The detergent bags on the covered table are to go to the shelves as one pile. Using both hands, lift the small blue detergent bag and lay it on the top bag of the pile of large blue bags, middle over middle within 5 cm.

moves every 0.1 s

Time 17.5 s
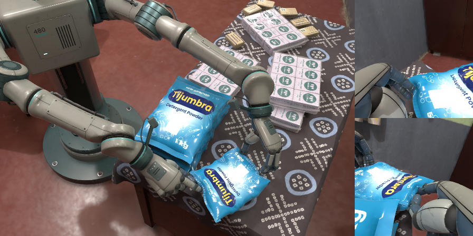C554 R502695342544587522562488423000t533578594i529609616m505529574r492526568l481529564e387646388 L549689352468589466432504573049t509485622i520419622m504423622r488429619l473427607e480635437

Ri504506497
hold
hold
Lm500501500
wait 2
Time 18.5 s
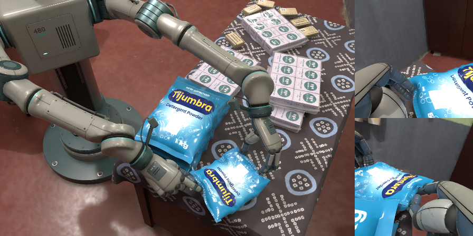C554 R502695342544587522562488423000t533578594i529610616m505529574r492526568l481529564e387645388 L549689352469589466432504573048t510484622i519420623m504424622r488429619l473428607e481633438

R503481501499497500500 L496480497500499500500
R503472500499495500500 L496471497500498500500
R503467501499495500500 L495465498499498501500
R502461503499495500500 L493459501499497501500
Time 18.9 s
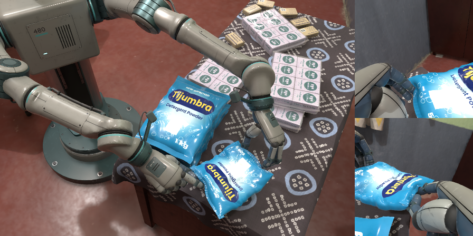C554 R502685341543587523565488425000t533578594i529610616m505529574r492526568l481529564e389644389 L549679352469588465430504571047t510484622i519421623m504424622r488429619l473428607e479629438

R500457507500494500500t501499502 L491455506500496500500
R494459517500494499500 L484457516500496500500
R489467528499494499500 L479466527500497500500e469454513
R484478537499494500500 L475477536500497500500t505500500e465452519
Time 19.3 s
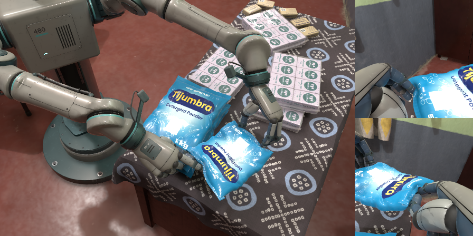C554 R499670346543587526569487429000t533579594i529611615m505529574r492526568l481529564e382634387 L545663359472589463425504566047t510484622i519421623m504424622r488429619l473428607e469613441

R482490541500493501500t501498503e465472491 L473488541500497500500r499501500e465458521
R481499543500493500500e467476494 L472497543500496501500e465464523
R481503543500493500500e471477499 L471501543500496501500e468470524
R481505543499493500500t501497502e476479502 L472504543501497501500e471474524
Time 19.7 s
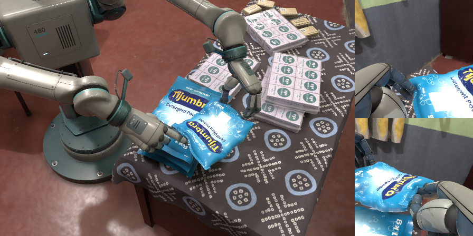C554 R490668362541587529574487434000t532579595i528611615m505529574r492526568l481529564e368621385 L534661378475588460421505561046t510483621i519421623m504424622r487430619l473428607e454597451

R482507542499494500500i505505498e480481504 L474506542501497501500
R483510541500494501500t502497502 L474510541500497501500
R484511539500494501500 L475511538500497500500
R487512534500494500500i506506496 L478512532502498499500
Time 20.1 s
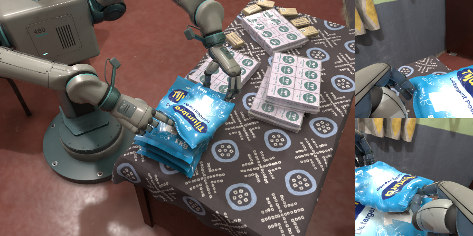C554 R481673377539587531578488438000t533578594i528610616m505529574r492526568l481529564e360613388 L524666396478588459417505556046t510483621i519421623m504424622r487430619l473428607e444589461

R489512529i506507495 L482512525505498498500e482493510
R493512522t501498503 L486512516508499496500
R496512518499497500500i506507495 L489511510511500494500e480501494
R498510512 L491509503513500492500e477506487
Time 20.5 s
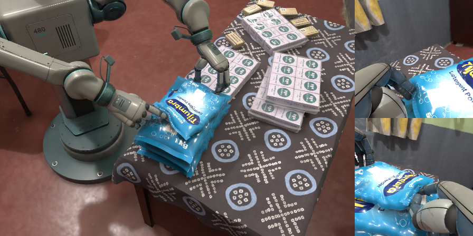C554 R477677385538587532579487440000t533578594i529612615m505529574r492526568l481529564e360606393 L520670405483593466416505554045t510482621i519421623m504424622r487430619l473428607e437588463

R500508509i506504496 L493507498513500492500e477508485
R502505507i506501498 L494504497508501495500e486506489
Ri506500499 Le494503496
Rt502496505i505500500
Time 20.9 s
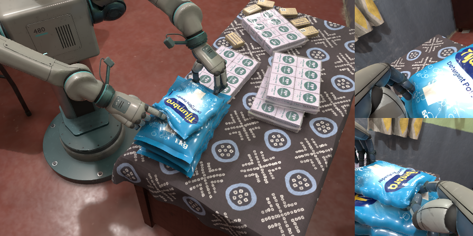C554 R476680386539586532579487440000t533579593i530613613m505529574r492526568l481529564e361605395 L519673406492598480416505555045t509482621i519420623m504424622r487430619l473428607e431590459

Ri505499500
Ri505499500
Rt501496505i505500500
hold
Ri504500501
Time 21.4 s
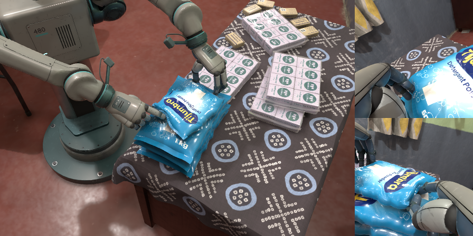C554 R476680386539586532579487440000t532578595i529610615m505529574r492526568l481529564e361605395 L519673406492598480416505555045t509482621i519420623m504424622r487430619l473428607e431590459

Ri504501500
R501501502498498501500t502497504
R498501498497498502500
R495501494497498503500t502498503
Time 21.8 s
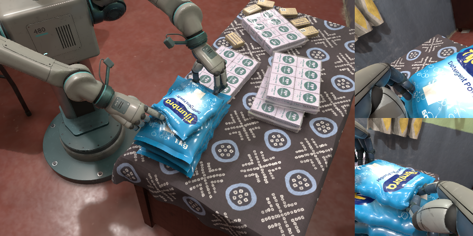C554 R476681385538587531579487440000t533577596i530610616m505529574r492526568l481529564e360605394 L519673406492598480416505555045t509482621i519420623m504424622r487430619l473428607e431590459

R493500490497499503500t502498502
R491499487496499503500t501499501
R490497485495499503500t501499500 L498500498
R489492484495500503500t500500499i500502499
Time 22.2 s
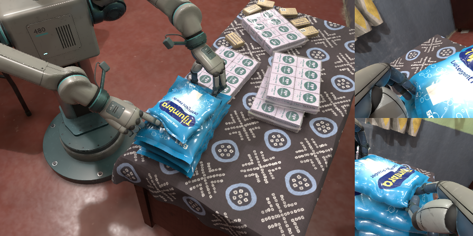C554 R472680379534590527580487441000t534576597i532610616m505529574r492526568l481529564e356607391 L518673406492598480417504555046t512484621i520423623m504424622r487430619l473428607e431590459

R490486485496500503500i499501499e485504493
R493487490t499502498e488505493
Rt499502498i498501499e495502497
Ri498500501
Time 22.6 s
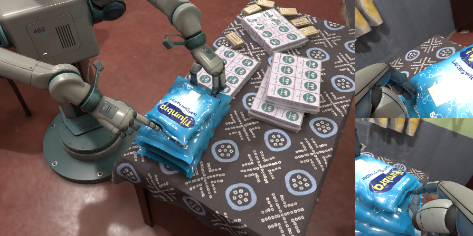C554 R469676375532592523580487442000t533577596i531611615m505529574r492526568l481529564e352608389 L518673405492598480417504555046t514484622i520424623m504424622r487430619l473428607e431590458

Ri498499501
R500500500
R500497499 L502500503t501504501i501497501m500496501r500495501l499496500
R499493499 L505501507501500500500t501514502i501485500m500485502r500483503l499485497
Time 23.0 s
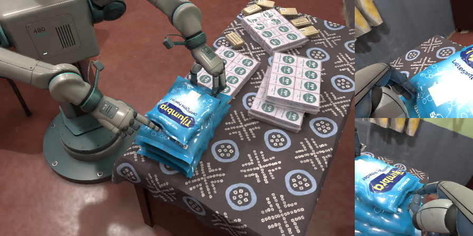C554 R469676375532592523580487442000t533578595i529610616m505529574r492526568l481529564e352608389 L518673406492598480417504555047t514485622i521424623m504423623r487429620l473427607e432590459

R499489499499500500500 L508501511501500499500t501523501i501476497m500476501r501472501l499479495
R499486498 L510500514501500499500t500521499i500477495m500476499r501473499l499477492
R499484498 L511499516502499499500l500485494
R498483498500501501500 L511498516502500499500t500505499l500491495
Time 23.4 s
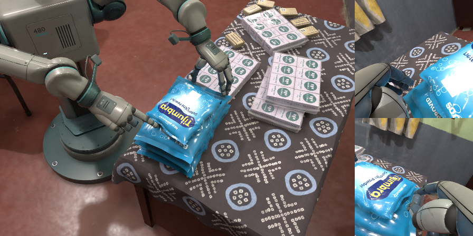C554 R468670374532592523580487442000t533578595i529610616m505529574r492526568l481529564e350607389 L522673412493598482416504555093t515508622i521398620m504397623r488399620l471402600e434589460

R498482497 L511493516502500498500r500495499
R499482498499500501500e495502499 L511486516
R498483498 L509476512501500499500e495499504
R498484497 L507467509501500499500e491499502
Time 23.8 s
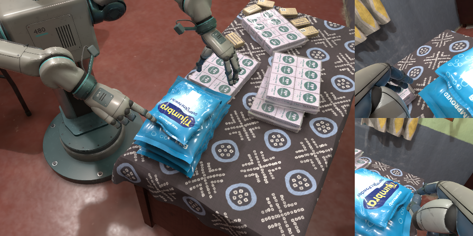C554 R468663373530593521580487441000t533578595i529610616m505529574r492526568l481529564e348607389 L527667418495599484417505555093t515510622i521396619m504395623r488394619l472398598e434588462

R498484498 L505462507e488500500
R499486499 L504461505501500500500e490501500
R499489498499500501500 L503467503e493501501
R499491498 L502476502e496500501
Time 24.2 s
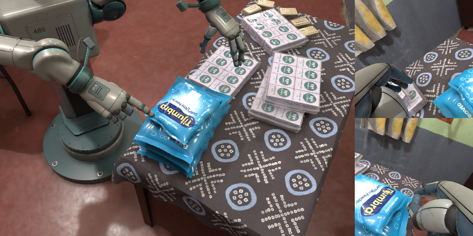C554 R467657372530593521580487441000t533578595i529610616m505529574r492526568l481529564e347607390 L528651421495599485417504555093t515510622i521396619m504395623r488394619l472398598e430588462

R500494500 L501487501e498500501
Le499500500
hold
hold
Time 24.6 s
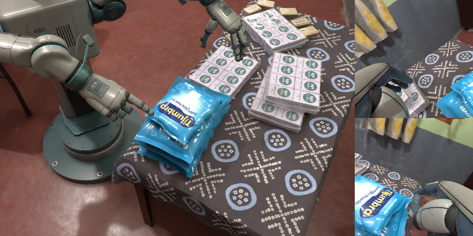C554 R467655372530593521580487441000t533578595i529610616m505529574r492526568l481529564e347607390 L528648421495599485417504555093t515510622i521396619m504395623r488394619l472398598e429588462

L500500500
Rt500497503i499500500m500500502
Rt498479518i497498502m500506517r499500510l501500502
Rt492450528i494495502m500530541r498513535l499504517
Rt488429525i493494503m499561546r494549552l494529538
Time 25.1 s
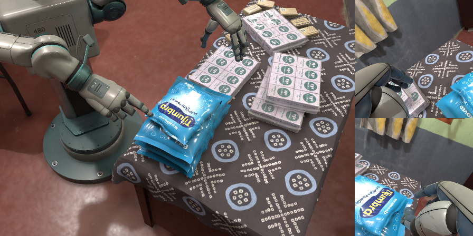C554 R467655372530593521580487441013t529547618i525607618m505544604r491531591l481530575e347607390 L528648421495599485417504555093t515510622i521396619m504395623r488394619l472398598e429588462

Rt487434511m499566530r496571540l490559535
Rt488455500m499541510r496560519l492566516
Rm499524499r501531501
Rm500510499r501514497l500519494
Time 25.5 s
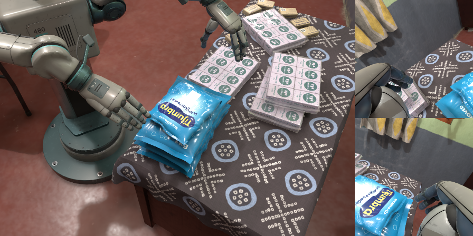C554 R467655372530593521580487442093t516491623i521604619m504601623r487598622l471597601e347607390 L528648421495599485417504555093t515510622i521396619m504395623r488394619l472398598e429588462

Rr501509497l501506497
Rl501503498
Rr500503499l500502499
hold
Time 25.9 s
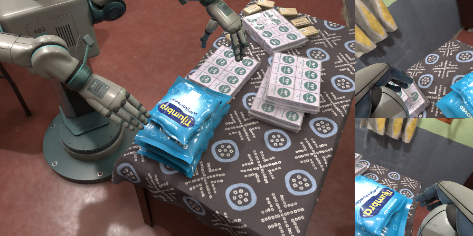C554 R467655372530593521580487441093t515490622i521604619m504605623r487606619l472601598e347607390 L528648421495599485417504555093t515510622i521396619m504395623r488394619l472398598e429588462

hold
hold
hold
hold
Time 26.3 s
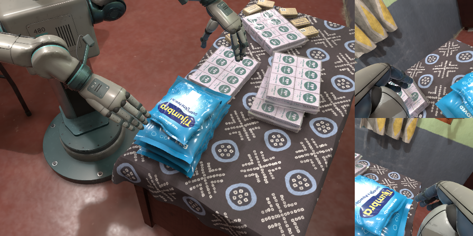C554 R467655372530593521580487441093t515490622i521604619m504605623r487605619l472601599e347607390 L528648421495599485417504555093t515510622i521396619m504395623r488394619l472398598e429588462

hold
hold
hold
hold
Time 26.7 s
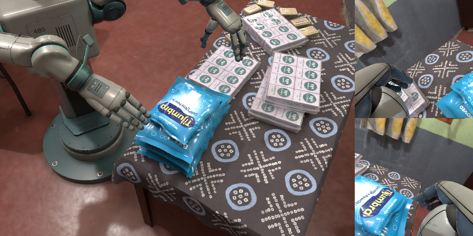C554 R467655372530593521580487441093t515490622i521604619m504605623r487605619l472601599e347607390 L528648421495599485417504555093t515510622i521396619m504395623r488394619l472398598e429588462

done
